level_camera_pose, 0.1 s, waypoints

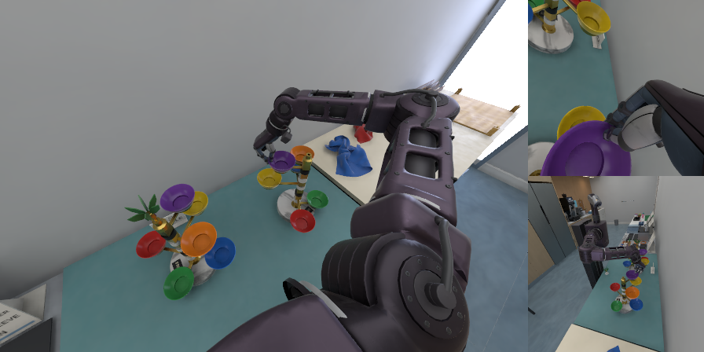R 15 413 427, 26 96 -2, -95 26 17, 0, tips 13 33 104, 20 40 105, 5 41 105, -9 36 47, -19 35 43. Base. Head -36 49. Camera 709, 0 76 65, 100 0 0
R504603357526596498405526517000t500500500i500500500m500500500r500500500l500500500 B500500500 E500500

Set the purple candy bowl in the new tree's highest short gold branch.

R504604357t510534479i492481489m498484489r500499501 B500501500 E504500
